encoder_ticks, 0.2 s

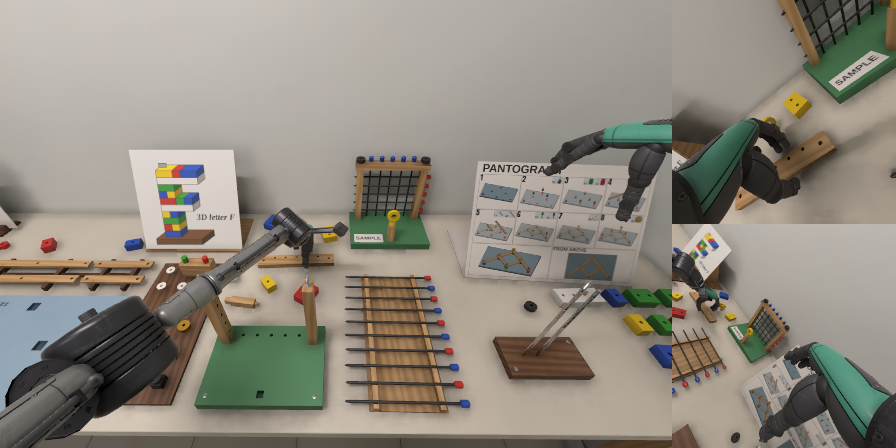R joints 31 59 8 101 77 -85 -15, 502 -398 1108, 13 7 -99, 89 44 14, 96, tips 15 -12 123, 21 106 124, 4 106 125, -13 107 122, -28 104 102. L joints 56 9 -56 50 20 -54 44, 663 80 788, 0 1 -100, -100 -4 0, 46, tips 15 -16 124, 24 -77 125, 6 -77 125, -10 -41 66, -21 -38 59. Torso joints 289. Base. Head 0 35. Camera 123 0 1354, 77 0 -64, 0 -100 0
2403,2717,2138,3193,2925,1076,1875,96,15,-12,123,21,106,124,4,106,125,-13,107,122,-28,104,102,2689,2152,1408,2618,2278,1431,2544,46,15,-16,124,24,-77,125,6,-77,125,-10,-41,66,-21,-38,59,289,0,0,2048,2048,2451

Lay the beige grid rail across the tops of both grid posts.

2403,2717,2138,3193,2925,1076,1875,96,15,-12,123,21,106,124,4,106,125,-13,107,122,-28,104,102,2687,2142,1407,2593,2275,1450,2544,46,15,-17,124,24,-77,125,6,-77,125,-10,-41,66,-21,-39,59,289,0,0,2048,2047,2451
